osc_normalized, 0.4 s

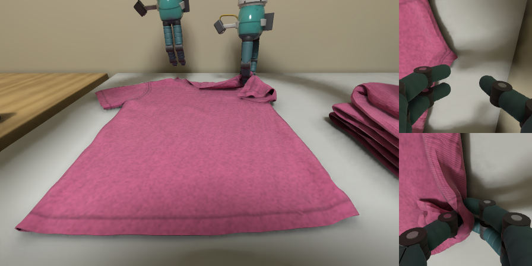R 618 -119 35, -9 -6 -99, 94 -34 -7, 0, tips 0 -6 146, 12 5 147, -12 6 148. L 696 57 73, 22 -8 -97, 98 -1 22, 31, tips 0 24 144, 12 -24 146, -12 -24 146. Base. Head 0 34. Camera 188 0 160, 83 0 -56, 0 -100 0

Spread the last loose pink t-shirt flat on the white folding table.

[0.000, 0.000, 0.000, 0.000, 0.000, 0.000, 1.00, 0.000, 0.000, 0.000, 0.000, 0.000, 0.000, 0.000, 0.000, 0.000, -0.335, 0.202, 0.035, -0.020, 0.092, 0.003, 0.36, 0.000, 0.000, 0.000, 0.000, 0.000, 0.000, 0.000, 0.000, 0.000, 0.000, 0.000, 0.000, 0.000, 0.000]
